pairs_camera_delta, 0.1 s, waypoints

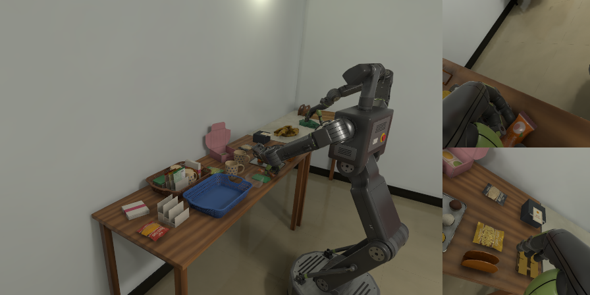R 615 -168 1902, -2 93 36, -66 -28 70, 96, tips 15 -12 123, 21 106 124, 4 106 125, -13 107 122, -28 104 102. L 328 184 1852, -2 93 37, -92 13 -38, 15, tips 17 -26 106, 17 -67 108, 6 -44 74, -10 -40 67, -22 -39 60. Base. Camera 830, 2 -93 -36

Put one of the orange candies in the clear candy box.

R: position x=+0 y=+0 z=+0 rotation rx=+0.1 ry=+0.0 rz=+0.0 | L: position x=+0 y=+0 z=+0 rotation rx=-0.1 ry=-0.1 rz=+0.3 grip=-2 thumb thumb_x=+0 thumb_y=+0 thumb_z=+0 index index_x=+1 index_y=+4 index_z=+0 middle middle_x=+0 middle_y=+0 middle_z=+0 little little_x=+0 little_y=+0 little_z=+0 | base forward=+0 left=+1 turn_left=+0.0
